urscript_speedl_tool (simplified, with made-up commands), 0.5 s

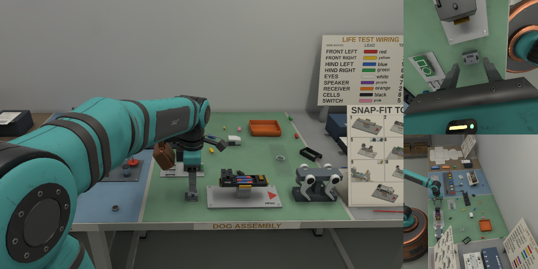R -24 553 714, 0 100 0, 2 -1 -100, 55. Camera 616, 0 48 87, 100 0 0

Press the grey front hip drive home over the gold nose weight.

speedl(in_tool([0.001, -0.001, 0.026, 0.00, 0.00, 0.00]), a=5)
rq_move(128)
